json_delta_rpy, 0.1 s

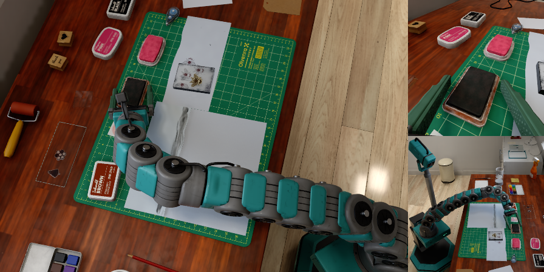R 732 426 779, 82 -33 -47, -39 -92 -4, 80. Camera 121 502 1794, 36 -16 -92, -49 -87 -4

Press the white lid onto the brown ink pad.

{"arm": {"position": {"x": 0.2, "y": -0.2, "z": -2.5}}}
